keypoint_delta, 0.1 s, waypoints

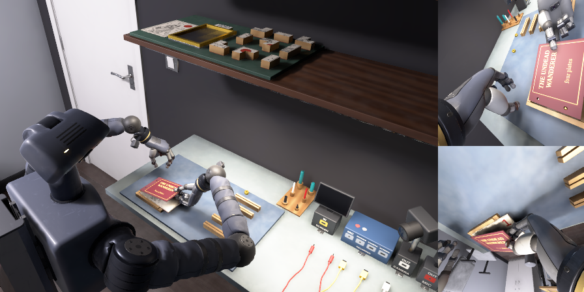R -139 920 994, -90 23 37, 18 97 -16, 0, tips 15 41 124, 24 54 125, 6 54 126, -10 43 56, -22 42 51. L -220 901 1143, 0 100 0, -99 0 -11, 32, tips 15 -23 125, 24 -70 125, 6 -70 125, -10 -40 67, -21 -39 59. Base. Camera 1002, 2 57 82, 100 -3 0

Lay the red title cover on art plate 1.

R500504500500500501500500501t501519492i497491496m499490495r500500500l500500500 L500500500504500501496500499t500499500i500500500m500500500r500500500l499500500 B500500500
